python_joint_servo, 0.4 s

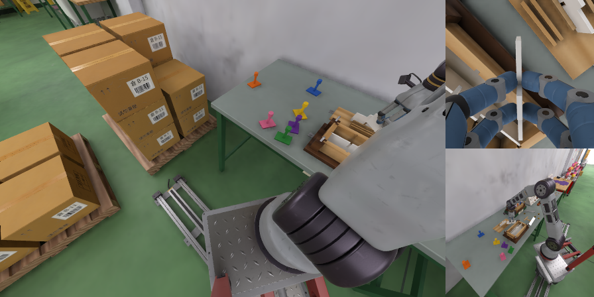R joints 63 25 109 -2 44 35, 526 -470 130, 0 -5 -100, -12 -99 5, 0, tips 19 -8 146, 18 8 146, -18 8 146, -18 -8 146. Torso joints 381. Base. Camera 292 175 519, 54 -12 -83, -21 -98 0
arm.servo_j([1.100, 0.430, 1.897, -0.031, 0.775, 0.610])
arm.gripper.move(0.000)
arm.move_thumb(0.019, -0.008, 0.146)
arm.move_index(0.018, 0.008, 0.146)
arm.move_middle(-0.018, 0.008, 0.146)
arm.move_ring(-0.018, -0.008, 0.146)
torso.move(0.381)
base.move(0.000, 0.000, 0.000)

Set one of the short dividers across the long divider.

arm.servo_j([1.184, 0.309, 2.086, -0.015, 0.742, 1.228])
arm.move_thumb(0.019, 0.001, 0.142)
arm.move_index(0.018, -0.006, 0.139)
arm.move_middle(-0.018, -0.007, 0.139)
arm.move_ring(-0.018, 0.007, 0.139)
